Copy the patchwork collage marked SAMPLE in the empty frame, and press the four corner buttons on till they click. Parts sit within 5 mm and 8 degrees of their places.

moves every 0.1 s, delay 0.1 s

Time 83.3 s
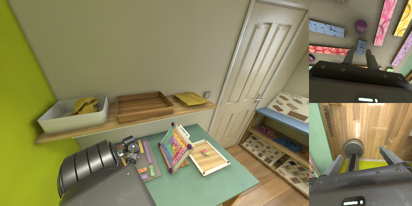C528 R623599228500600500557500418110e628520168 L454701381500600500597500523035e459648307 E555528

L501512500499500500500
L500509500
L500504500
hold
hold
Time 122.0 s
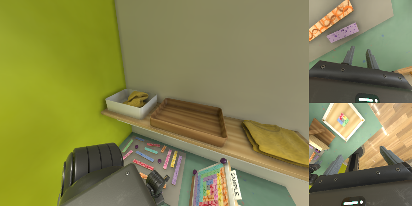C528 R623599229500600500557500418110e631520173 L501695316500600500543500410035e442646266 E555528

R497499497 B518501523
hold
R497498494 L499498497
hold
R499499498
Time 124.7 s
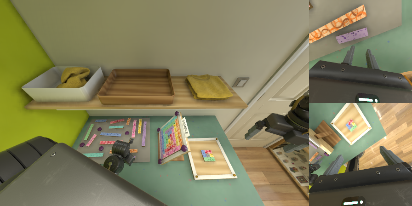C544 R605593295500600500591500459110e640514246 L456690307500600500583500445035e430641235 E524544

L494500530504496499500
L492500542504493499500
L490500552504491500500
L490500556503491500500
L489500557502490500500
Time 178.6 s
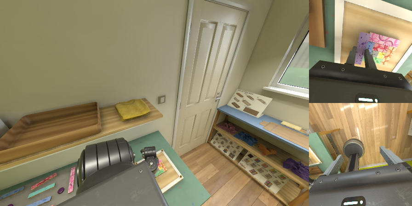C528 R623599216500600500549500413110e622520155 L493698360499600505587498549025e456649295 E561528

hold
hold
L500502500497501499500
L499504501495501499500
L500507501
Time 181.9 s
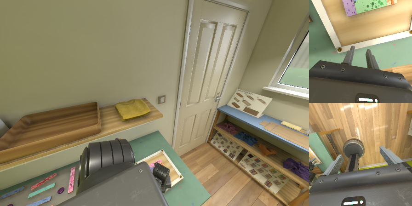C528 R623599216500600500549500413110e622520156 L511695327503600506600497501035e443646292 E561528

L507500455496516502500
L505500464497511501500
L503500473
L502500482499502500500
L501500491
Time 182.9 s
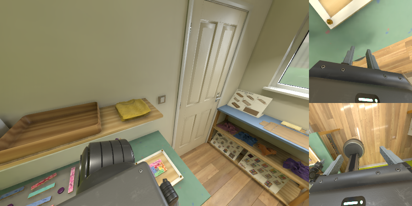C528 R623599216500600500549500413110e622520155 L515695304501600500597499477035e440645296 E561528

B474499536
R495498500 B464498549
R494497500 L495499499 B456498561
R496498501 B449497568
B445496574
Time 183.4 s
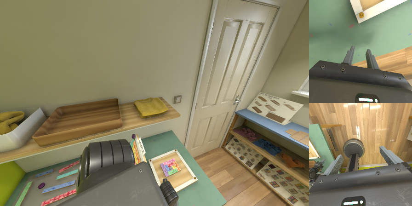C528 R622599216500600500549500413110e620520157 L515696303500600500597500477035e435645293 E561528

B444496577
B445496573
B448497570
B455497561
B463498551
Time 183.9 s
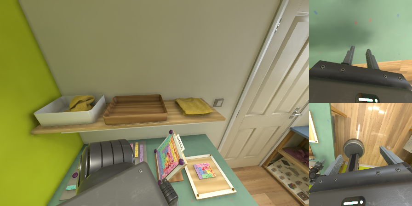C528 R623598216500600500549500413110e622520156 L515695303501600500597499477035e440645295 E561528

B472499538
R504502500 B482499523
R503501499
R503501499 L503500500
hold
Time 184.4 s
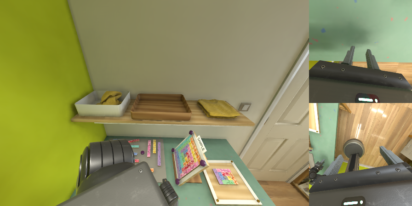C528 R623598216500600500549500413110e623520156 L515695304501600500597499477035e440645296 E561528

R502501500
hold
hold
L499500500
hold
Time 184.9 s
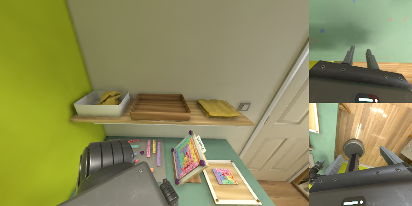C528 R623598216500600500549500413110e622520155 L515695303501600500597499477035e440645296 E561528

hold
L499500506
L496500515500498500500
L492500531501492499500
L489500546502485498500
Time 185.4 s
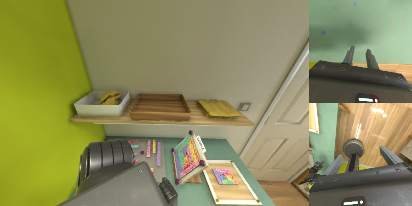C528 R623599216500600500549500413110e622520155 L514695306501600500597499478035e440645295 E561528

L486500560503478498500
L483500568504473498500
L478500572505470498500
L473500571505469499500
L468500568505469500500
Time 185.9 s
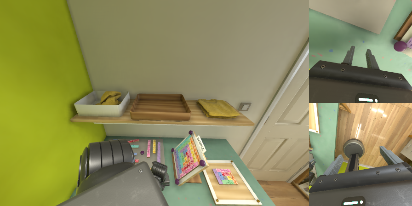C528 R623599216500600500549500413110e622520155 L507695335503600505599496515035e446647289 E561528

L464499567505469500500
L461499564504470500500
L458499562503470501500
L456500560502470501500
L454500560501469501500
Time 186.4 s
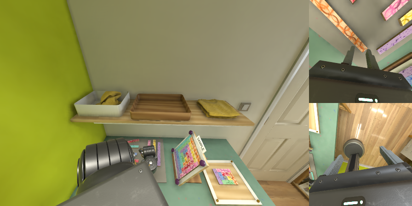C528 R623599216500600500549500413110e622520155 L490696366499599512579493561035e456649298 E561528

L455500558498469500500
L454499559496469499500
L454498559495469497500
L455499556496470496500
L457499553497472496500
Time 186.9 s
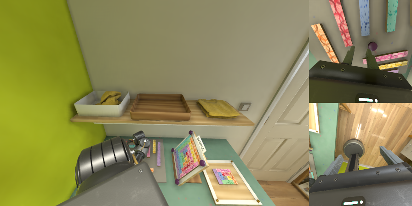C528 R623599216500600500549500413110e622520155 L467696395496600505537497593035e466644321 E561528

L461499548497476497500
L468500540498483498500
L475503532500491499500
L483506522501496500500
L491506513
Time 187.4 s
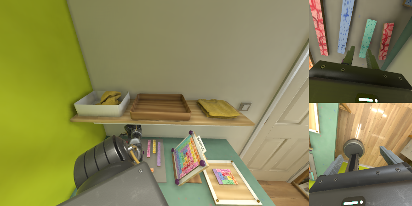C528 R623599215500600500549500413110e622520155 L450697416501600499503501600035e471628349 E561528

L496504506
hold
hold
hold
hold
hold
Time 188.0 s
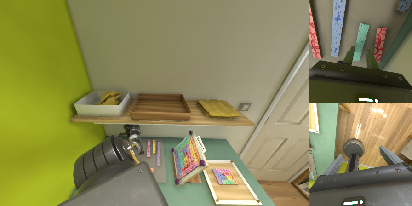C528 R623599215500600500549500413110e622520155 L447699420501600500502500600035e470624353 E561528

hold
L499503498
L497506496
L497511496
L499512499
L500512500
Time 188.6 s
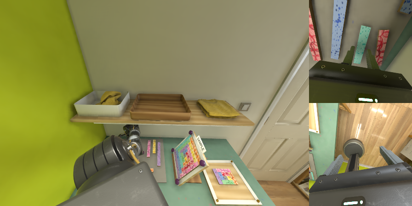C528 R623599216500600500549500413110e622520155 L446701419501600500502500600035e470625352 E561528

L500509500
L500505500
hold
hold
hold
L500500499500500500486
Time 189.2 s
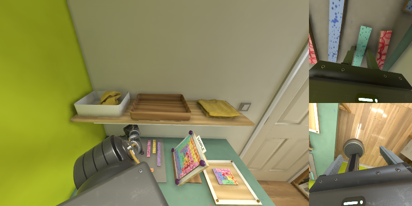C528 R623599216500600500549500413110e622520155 L446705419501600500502500600035e470624353 E561528

hold
hold
L500500500500500500493
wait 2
L501494500
L502487498
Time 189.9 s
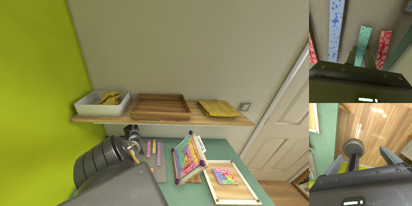C528 R623599216500600500549500413110e622520155 L446705419501600500502500600025e470624353 E561528

L507479490500503501500
L514475481500508501500
L524480472500516500500
L529490466500524500500
L530498463500529501500
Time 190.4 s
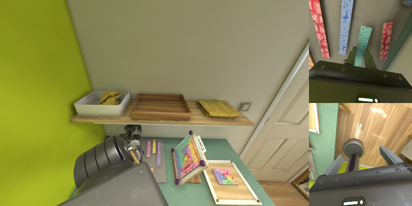C528 R623599215500600500549500413110e622520155 L450696414500600501509499600025e471633343 E561528

L530500464501530502500
L529501465502529502500
L529501465503530503500
L529500464503530503500
L530500464503530503500
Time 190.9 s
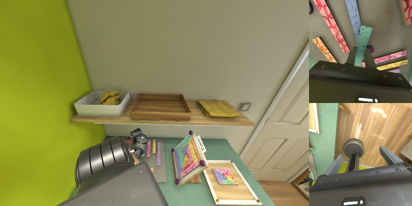C528 R623599215500600500549500413110e622520155 L467695395497600505558498581025e466645320 E561528

L529500464503529502500
L529500464502529502500
L529500464501530501500
L530500464500530501500
L530500464499530501500
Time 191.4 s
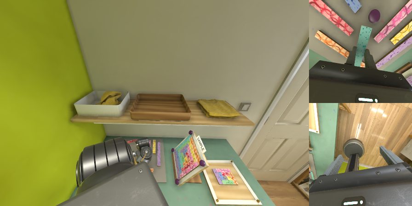C528 R623599216500600500549500413110e622520155 L481695377497599511591498542025e460649302 E561528

L529500464499529501500
L528501463498529500500
L528501462498529500500
L526501461498529501500e491499482
L526500460498530501500e488498485
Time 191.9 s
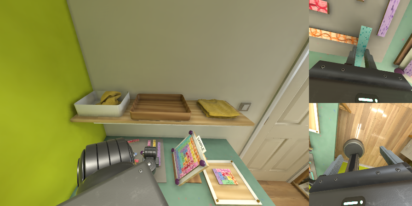C528 R623599216500600500549500413110e622520155 L495695359501600510600500492025e457650289 E561528

L523500459498530501500
L522500458498529501500
L520501457498529501500
L518500457498529501500
L516500456498530501500
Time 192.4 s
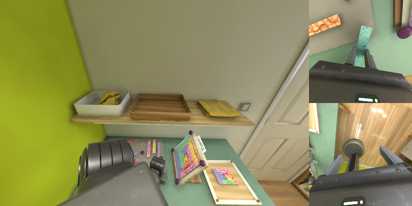C528 R623599216500600500549500413110e622520155 L507695338502600506583502444025e451649283 E561528

L514500455498530501500
L512501454498529501500
L512500455498526501500
L510500459498518501500
L509500464498511501500
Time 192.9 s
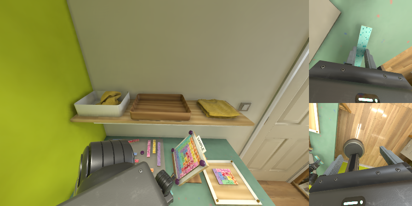C528 R623599216500600500549500413110e622520156 L514695316502600503546501411025e444646281 E561528

L506500474
L504500483499501501500
L502500492
hold
hold
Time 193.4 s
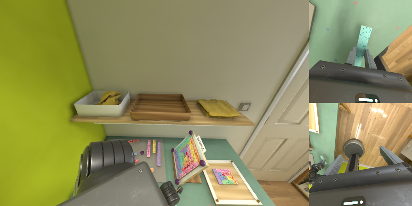C528 R623599216500600500549500413110e622520155 L517695303501600501537500407025e441646284 E561528

hold
B503500496
B513500485
B527499471
R504502499 B541499461
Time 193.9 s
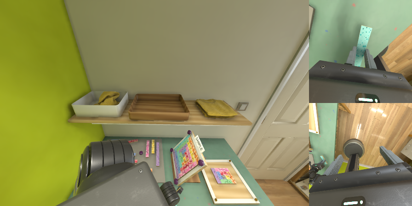C528 R623598216500600500549500413110e622520154 L517695303501600500537500407025e444646285 E561528

L505501501 B552499454
B560498444
R503501501 B563498436
B563498434
B560498436
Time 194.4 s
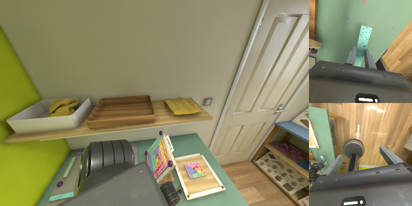C528 R622599215500600500549500413110e621520154 L516695303500600500537500407025e441646283 E561528

L500499498 B552499444
B542499455
B528500468
R495498500 B514501483
R494497500 L495499499
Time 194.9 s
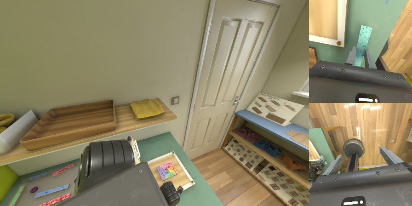C528 R622599215499600500549500413110e620520154 L516695303500600500537500407025e440646283 E561528

hold
hold
hold
hold
hold
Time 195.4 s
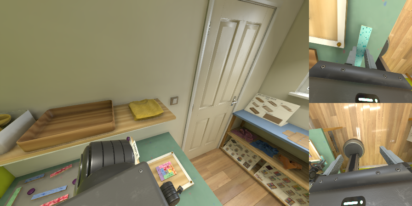C528 R623598216500600500549500413110e623520155 L517695303501600501537500407025e443646284 E561528

R500500500
hold
hold
R500500500
L502500503 B500500500
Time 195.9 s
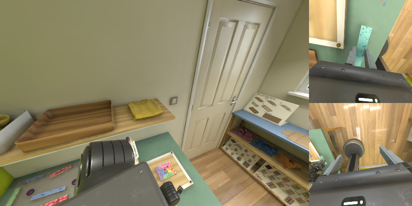C528 R623598216500600500549500413110e622521156 L517695303501600500537500407025e442646284 E561528

L504500510501500499500
L506500521501500498500
L509499535502499497500
L513499546503499497500
L515500554504499498500
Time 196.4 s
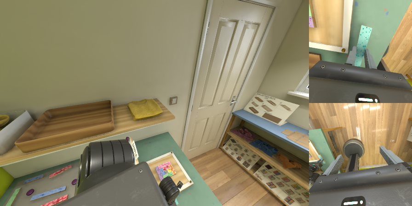C528 R623598216500600500549500413110e622521156 L519695311503600501538500407025e446647282 E561528

L516500555503499499500
L515499556503499499500
L514499551
L511500544502499500500
L509502534500499501500
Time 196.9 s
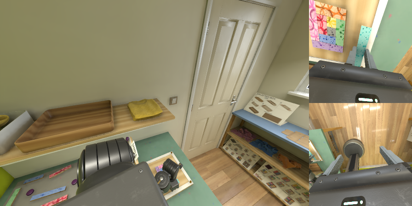C528 R623599215500600500549500413110e622520155 L526695337506600506539503408025e463651287 E561528

L505506522498499503500
L503507512497500503500
hold
L500501501
hold
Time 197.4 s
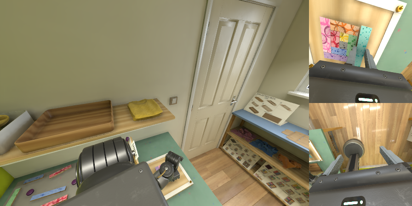C528 R623599215500600500549500413110e622520155 L529698348502600503540502408025e472651293 E561528

hold
hold
hold
hold
hold
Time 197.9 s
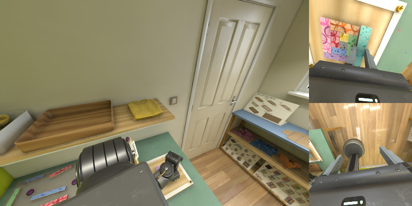C528 R623599215500600500549500413110e622520155 L529698348502600503540502408025e472651293 E561528

L498499500498500501500
L496500500497501502500
L497502500
L498505500499500501500
L500507500
L500508500
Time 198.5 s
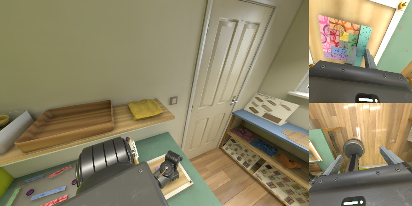C528 R623599215500600500549500413110e622520155 L528698348500600500539500408025e473651293 E561528

L500508500
L500506500
L500504501
L500502502
hold
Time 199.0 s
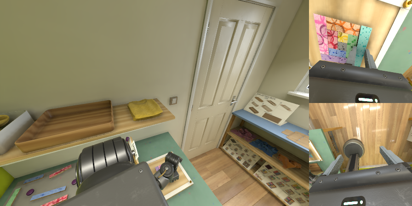C528 R623599216500600500549500413110e622520155 L528702348500600500539500408025e474651293 E561528

L499500501
hold
L499500500500500500510
L500500500500500500506
hold
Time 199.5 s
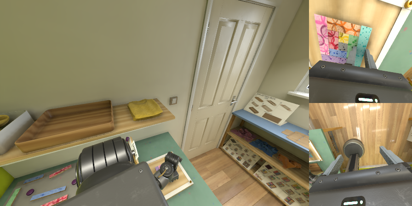C528 R623599216500600500549500413110e622520155 L528702348500600500539500408025e474651293 E561528

hold
hold
hold
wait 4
L500490499502500499500
L501482496504500497500
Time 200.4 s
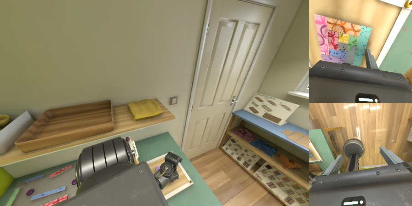C528 R623599216500600500549500413110e622520155 L528702348500600500539500408031e474651293 E561528

L501481487505500496500
L501487475504500497504
L502493460502500498500
L503497450500500498500
L503500448498499499500
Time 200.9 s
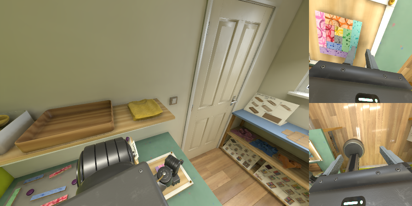C528 R623599216500600500549500413110e622521155 L528695339505600507539504408033e465651290 E561528

L502500456
L502501467498500500500
L501501478498500501500
L501500488498500501500
hold
